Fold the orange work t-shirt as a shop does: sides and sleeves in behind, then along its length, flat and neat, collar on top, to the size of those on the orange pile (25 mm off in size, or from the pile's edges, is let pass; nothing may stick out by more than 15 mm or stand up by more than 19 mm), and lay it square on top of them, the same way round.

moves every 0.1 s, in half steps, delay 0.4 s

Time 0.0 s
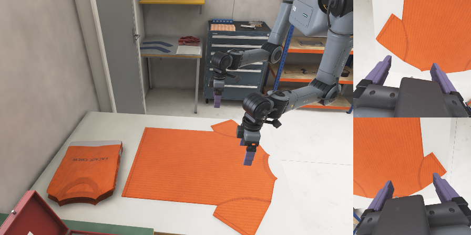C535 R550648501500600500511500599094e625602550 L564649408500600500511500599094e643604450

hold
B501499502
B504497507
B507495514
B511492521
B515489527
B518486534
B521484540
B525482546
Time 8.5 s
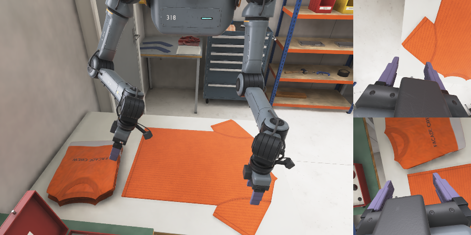C535 R440650416462592504511500599094e416597489 L562660371500600500511500599062e573602458

R500546500e501542503 L500544500e502542501
R500540500e498540499 L500540500e500540500
R500536500e498538499 L501538498e500540500
R500530500e496538500 L501530498e497540501
R500516500e496528500 L500516500e495530502
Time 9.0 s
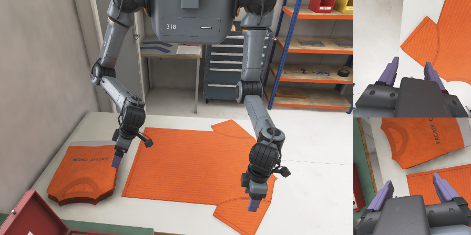C535 R440662416462592504511500599094e417608489 L562673371500600500511500599062e573614458

Le496512500
hold
hold
hold
R500510500499500497497 L500506500500500500497
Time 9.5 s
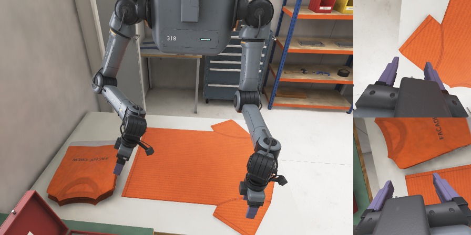C535 R440669416462592504511500599094e416616489 L562680371500600500511500599062e572622458

R501518498500500496493 L501512498500500500496
R501524498500500494500 L501518498
R502530496499500493486 L502522496
R502536494498500490500 L502526496
R503542493497500486489 L503530497500500500495
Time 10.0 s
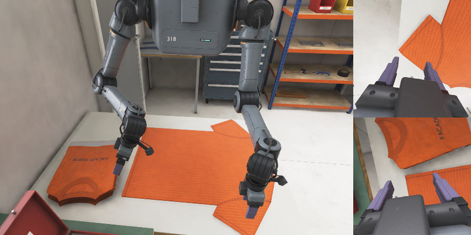C535 R440671415463593504511500599094e417617490 L562681371500600500511500599062e573622458

R505546493497500486500 L502532496
R504550495497500486492 L502534496499500502497
R501552492498500484500 L502538496
R503552493498500484492 L502538494498500499500
R503552493497500486500 L500536494
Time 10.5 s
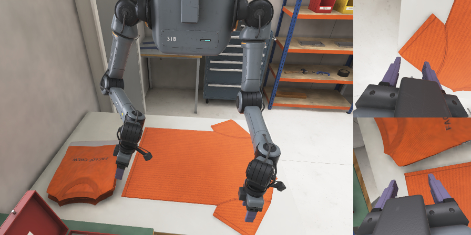C535 R441681414472596503511500599072e428622496 L563688370500600500511500599053e576621456

R502550494497500486494 L500536494500500500495
R502546494497500486500 L500534496
R502542494498500488495 L502530496
R502536494498500488500 L502526496
R502530494498500490497 L502524496
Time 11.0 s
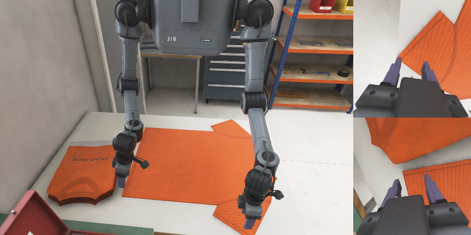C535 R442695412487599502511500599051e447625499 L563698368500600500511500599045e579619452

R502524496499500493500 L499518497
R501518498500500496500 L501512498500500500497
R498510499499500497500 L500506500
L500502500
hold
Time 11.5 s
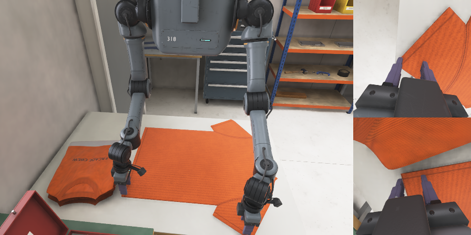C535 R442706411498600500511500599042e457625496 L563706367500600500511500599045e580618448

hold
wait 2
R500502500 L500502500
R500506500 L500506500
R502510501 L500510500
R502510501 L500510500
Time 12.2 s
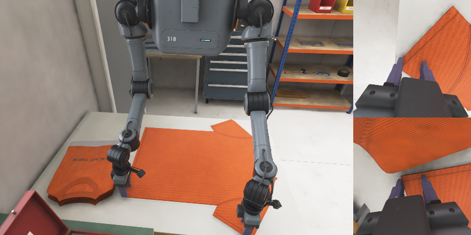C535 R442707411500600500511500599042e458625495 L563707367500600500511500599042e580618448

R500508500 L500508500
R498506499 L500506500
L500504500
R500504500
L499504502
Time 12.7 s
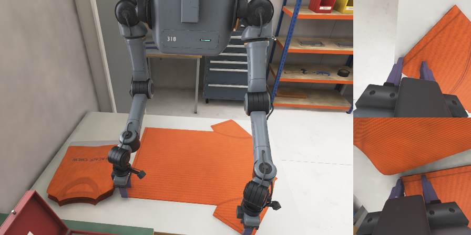C535 R443709411500600500511500599042e459625494 L563709367500600500511500599042e580617447

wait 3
R500506500 L499506502
R500508500 L499508502
hold
R499508502
hold
hold
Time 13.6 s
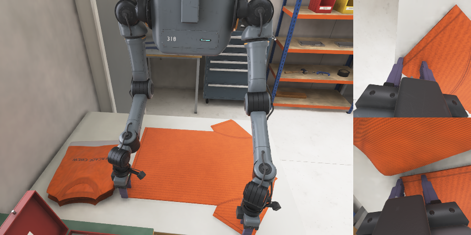C535 R442710411500600500511500599042e459625494 L563709367500600500511500599042e580617446

hold
R500508504500500500494 L500508504500500500495
R500506506500500500490 L501506507500500500490
R500506506 L501506509500500500490
R501506509498500499490 L500506511500500500490
R500506511 L502506512
R501506509499500502490 L502506512
R500506511500500500490 L501506509502500501490
R501506509500500500497 L500506511502500501490
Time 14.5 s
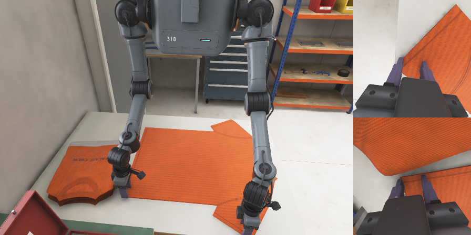C535 R442710411500600501511499599036e459625495 L563709367500600499511501599042e580618448

R501506509500500500500 L502506512
R501506509500500500496 L502506512501500498490
R502506510 L502506512501500498490
R501506509500500500495 L500506511500500500490
R502506512 L502506512
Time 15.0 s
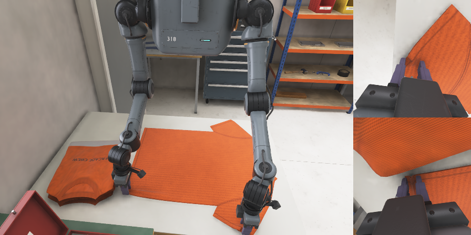C535 R443709412500600500511500599020e459625496 L563709368499600499511501599032e580618449

R502506512500500500497 L502506512502500501497
L502506512
R501506509500500500497 L502506512501500498497
R502506512
R502506512 L500506511
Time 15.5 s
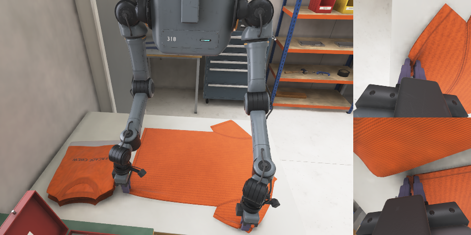C535 R443709414500600500511500599008e459625498 L563709370500600499511501599009e581619451

L501506509
L501506507502500501500
R501506507503500499490 L501506507502500501490
hold
hold
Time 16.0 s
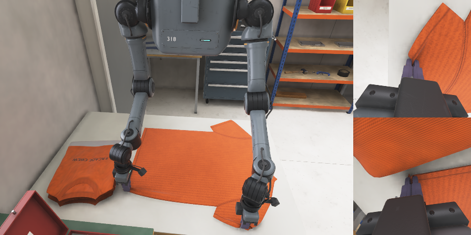C535 R443709415499600499511501599005e460625499 L564709371500600499511501599005e581619452

hold
R500506506500500500500
hold
hold
R500500506 L501494507
R501494507 L501480507
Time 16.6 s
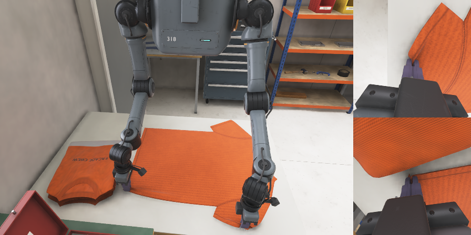C535 R443709415500600499511501599005e460625499 L564709371500600499512501599004e581619452

R500488504 L500468504
R500484500 L500462504
R499484502 L500456506
R500484504 L501450513
R501480507496500500500 L502446520496500500500
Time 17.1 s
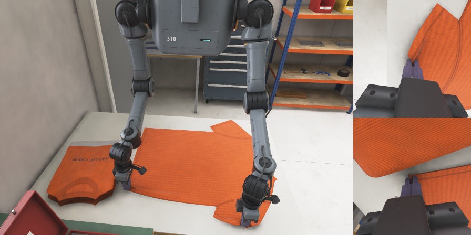C535 R443708416500600500511500599005e459625500 L564705372500600500511500599004e581620454

R501478509491500501500 L503442525490500502500
R503478514487500501500 L504440536487500501500
R503478514484500502500 L506440544487498501500
R501480518484500502500 L507442551486498503500
R501480520484500502500 L507444557484500502500
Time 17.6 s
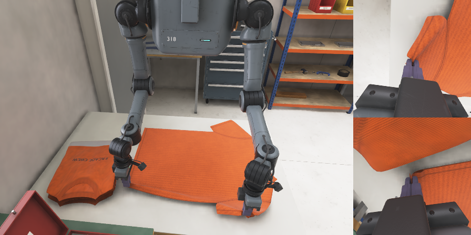C535 R443703417500600496511504599005e460625504 L564691376499600496512504599004e578623465

R503482523484500502500 L506448565484500502500
R503484525486500503500e522486550 L508456570484500502500
R503486525486500503500e526484547 L507464572484500502500
R503488525484500502500e531482545 L509470573487500501500
R503492525484500502500e525480545 L510478571487500501500
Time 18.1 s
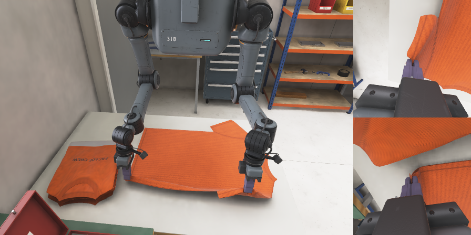C535 R444697422498598481511519598005e467623518 L566674391498598481511519598004e574625488

R503494525487500501500e510482545 L509484568487500501500
R503496523488500502500e503484540 L508490564488500502500e603452581
R503498519488500502500e503486536 L506496559488500504500e621440563
R502500516489500500500e498486532 L503500551490500502500e632434537
R503500514491500501500e495488528 L506502544491502501500e616436518
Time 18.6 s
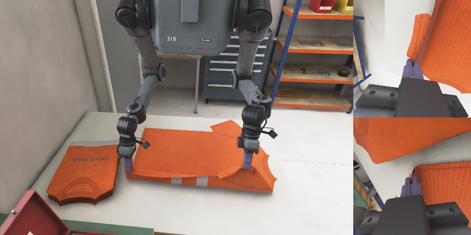C535 R444694429496595468510532594005e472618530 L568667411497595468510532594004e586619515

R500500511493500501500e498490521 L503502534493502501500e580448509
R501500509496500500500 L503502525495500502500e552462504
L502502512
hold
L500500500
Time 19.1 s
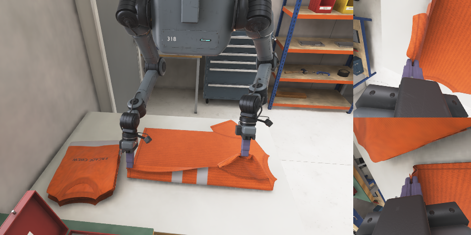C535 R445693434495592460510540591005e472615539 L570666425495592460510540591004e616602525

hold
hold
hold
hold
hold
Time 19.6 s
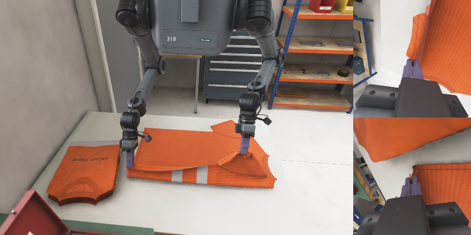C535 R445693434495591459510541591005e472614539 L570667427495591459510541590004e619600525

hold
hold
hold
hold
hold
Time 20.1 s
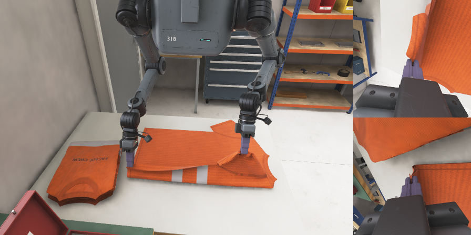C535 R445693434495591459510541591005e472614539 L570667427495591459510541590004e619600525

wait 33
R500502504497500501500 L501502509498500499500
R501502507496500500500 L501504520496500500500
R504502512494500500500 L503506529493500501500
R501502513493500501500 L505508535493500501500
R500504515491500501500e495488522 L506512544491500501500
R500506515488500502500e487488527 L506518548489500500500
R501508520488500502500e484488528 L506524552489500500500
R502508520488500502500e484486528 L508528555488500502500
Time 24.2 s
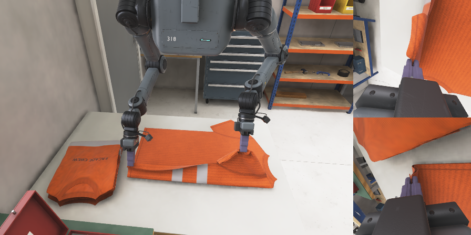C535 R445694437495589456510545589004e473613542 L570668432494589455510545589004e623594528

R503510519487500501500e490486524 L507534557487500501500
R503514519487500501500 L505538556487500501500
R501514518487500501500 L505544552487498501500
R502516516487500501500 L506550548487500501500
R500518515488500502500 L504554543487500501500
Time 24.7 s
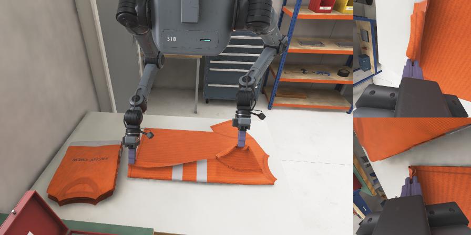C535 R446696441494584446509554583004e470609549 L572675447494584446510554583004e622584539

R501518513488500502500 L504554536490500502500
R501518509 L503554529495500502500
R501518507 L502554522
R500516504 L500552515
R498516504 L502548512
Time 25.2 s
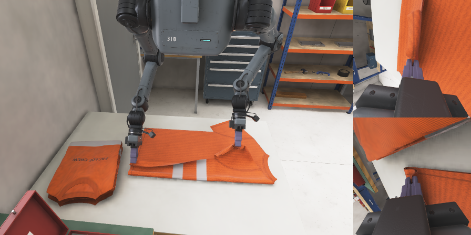C535 R446701446493577436509564576004e469607553 L574689460493577436509564576004e618584543

R499514502 L503540508
R500512500 L500534504
R500510500 L499528502
R499508502 L500520500
L500510500
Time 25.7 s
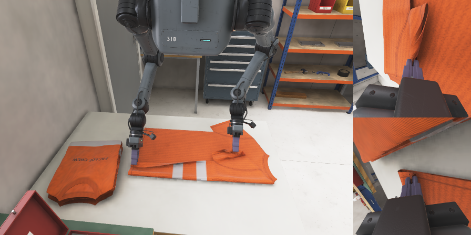C535 R446705447493576436509565576004e469608551 L574703464493576436508565576004e613590541

hold
L500500500
hold
hold
R501500498 L499494493
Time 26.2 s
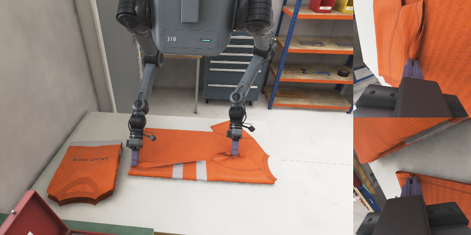C535 R446707448493576436508565576004e469608551 L574707464493576436508565576004e611593540

R500498494 L498486484
R500494489 L498478473
R499492487 L497470466
R500490485 L497464460
R499488482 L497460455
R497486481 L495456448
R497486481 L492452445
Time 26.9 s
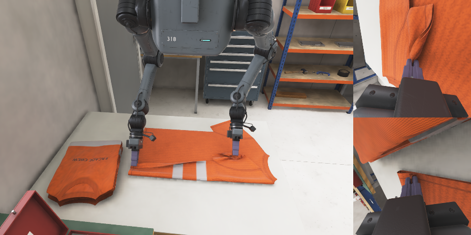C535 R446706446493576436509564576004e469608550 L573702459493576436508564576004e613592539

R498486480 L492448440
R498486478 L493446439
R497484477 L493446439
R497484477 L492448440
R498486480 L494450441
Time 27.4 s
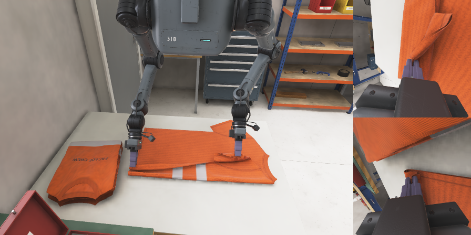C535 R446702441493576436509564576004e469610549 L572690445493577436508564576004e617592536

R498486480 L496450442
R499488482 L494454448
R499488482 L493458454
R498488484 L495464459
R499490487 L497470464
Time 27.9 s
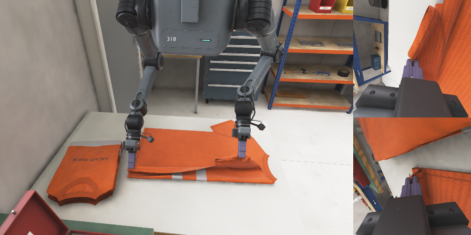C535 R445698435493577436509564576004e469611546 L570675428493576436508564576004e619595531

R499494491 L496476472
R500496494 L499484482
R498500499 L500494494
R499502502 L500506506
R500504506 L502514516
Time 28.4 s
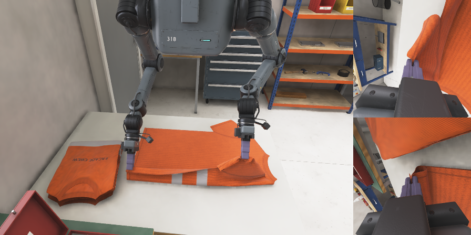C535 R445695431493576436509564576004e469612544 L569666418493576436508564576004e620599525

R501504509 L502518520
R502506510 L503520523
R501508509 L503522525
R500508511 L503526529
R502508512 L503530534
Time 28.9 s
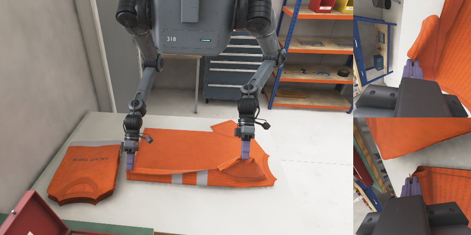C535 R445696431493576436509564576004e469612544 L569667419493576436508564576004e620598526

R501508513 L504532536
R501508513 L504532538
R501510513 L503534540
R503510514 L505536541
R502510516 L507538542
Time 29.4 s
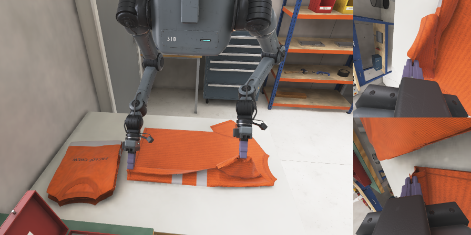C535 R445698434493577436509564576004e469611546 L570675428493576436508565576004e620595531

R502510516 L506538544
R500510515 L504538543
R500512515 L504538543
R503510514 L504538543
R503510514 L506538544
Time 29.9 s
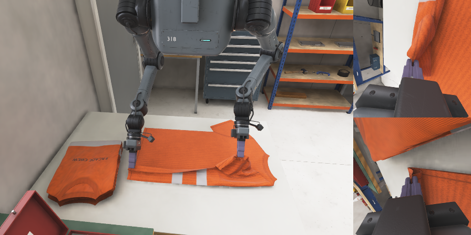C535 R446701439493576436509564576004e469610548 L571685440493576436508565576004e618593535

R503510514 L505536541
R501510513 L504534538
R499508513 L503532534
R501508513 L504528532
R502508512 L503526529
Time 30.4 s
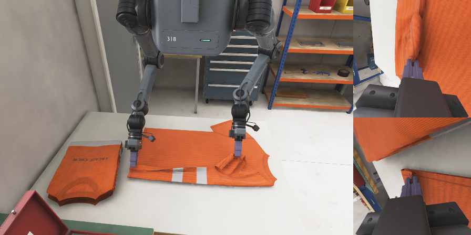C535 R446704443493576436509564576004e469609549 L573696451493576436508565576004e616592537

R501508509 L504524528
R501506507 L503520523
R501504507 L502518520
R501504507 L501514518
L501510513
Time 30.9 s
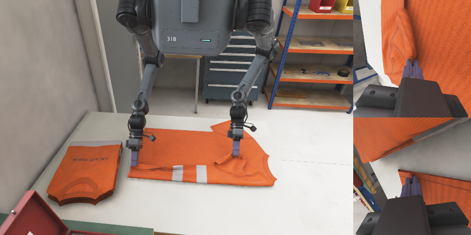C535 R446706446493576436509564576004e469608550 L574704460493576436508565576004e614592539

R499502502 L501506507
Re493500501
hold
hold
hold
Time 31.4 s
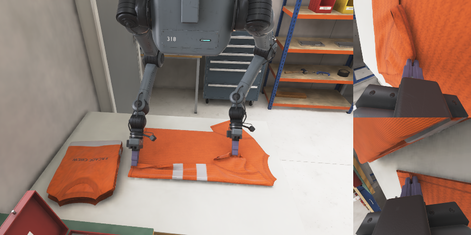C535 R447707447493576436509565576004e469608551 L574707464492576436508565576004e612593539

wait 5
R501498503500500500510 L501498503500500500510
R500496504500500500511 L500498504500500500511
R501496507 L501496507
R500496506500500500518 L501496509500500500511
R500496506 L501498509
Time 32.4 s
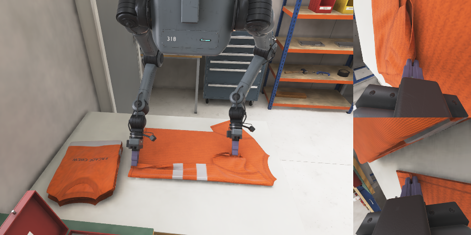C535 R446707447493576436508565576004e469608551 L574707464493576436508565576004e612593539

R500496506500500500511 L501498509500500500508
R501498507 L501498509
R501500507 L502500512
hold
hold
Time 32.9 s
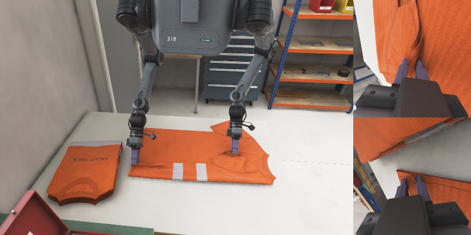C535 R447705449493576436508565576030e469607552 L574705466492576435508565575030e613591540

R500500500
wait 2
R501492509500500500503 L501494509500500500503
R502486516500500500504 L502486516500500500505
R502484520 L502482520
R503484519500500500505 L503482519500500500506
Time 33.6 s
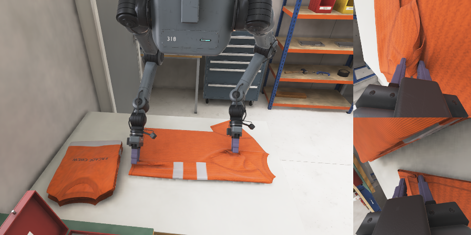C535 R447705450493576436508564576030e469606553 L574705467492576436508565576030e613591541

R501482518 L501484518
R501484518502500501504 L501484518503500499510
R503484514511500500500 L504484512512500498500e507480509
R507484509520500498503 L507486505520500498506
R508486508525500497500 L506486500525500497500
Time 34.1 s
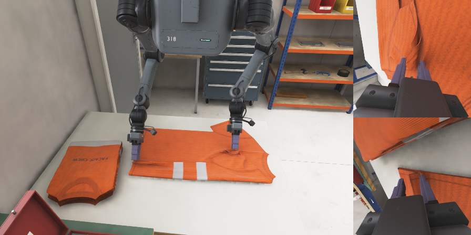C535 R447701454493577436509564576036e470602558 L575701472492576436508565576030e614586543

R508486508526500495504 L505484504525500497504
R507484509526500495500 L504484506525500497500
R505484509525500497503 L505484504525500497503
R505484509525500497500 L505484504525500497500
R507484509527500498504 L505484504528500496504
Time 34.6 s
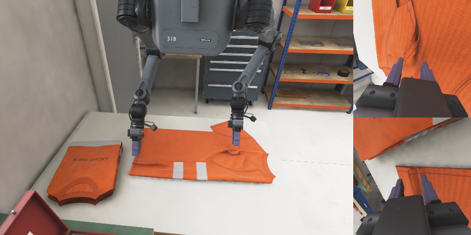C535 R449697458494586449509552585047e472600559 L576697474494586449509552585047e619581544

R507484509527500498500 L505484504528500496500
R505484509525500497503e477518486 L506482502525500497503
R505482509525500497500 L505482504525500497500
R507482509528500496503 L504482506527500498504
R507482509526500495500 L505482504527500498500
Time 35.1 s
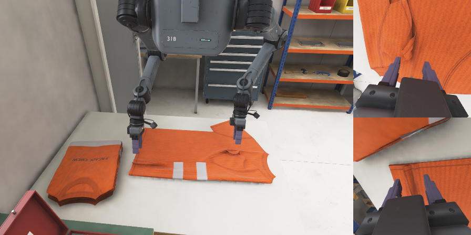C535 R451692460496596471510529595054e473603556 L577693476497596472510529595054e624580540

R505482509523500497500 L506484502523500497500
R501490507515500500500 L503490503513500499500
R499498502506500500500
hold
hold
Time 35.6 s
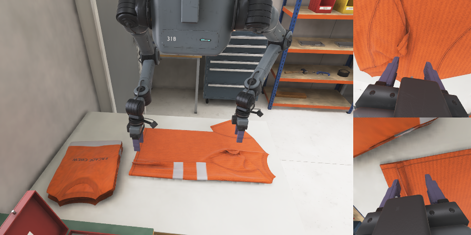C535 R452687463500600495511505599060e459609551 L579687477499600495511505599061e626582537

R497504492500500500495 L497506492500500500494
R496510483500500500485 L493512486500500500484
R497518475 L490518476
R497522471500500500472 L489524469500500500472
R494526463 L487530464
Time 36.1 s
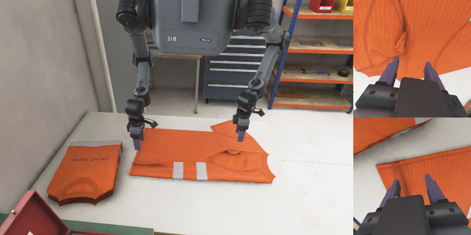C535 R453687463500600500511500599060e456610550 L579687477499600499511501599061e624583538

R493530458500500500460 L486532462500500500486
R494530456 L484532461
R495528459498500499460 L484532461500500500490
R495526461498500499460 L487530464
R495524465500500500470 L489526469
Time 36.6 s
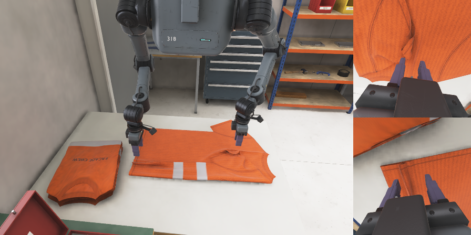C535 R451693455500600500511500599060e458616540 L576693469500600499511501599026e619594533

R495520474 L491520475
R498514484 L492514482
R499512491 L497512492
R501512498 L501510498500500500503
R500516500 L502514501500500500503
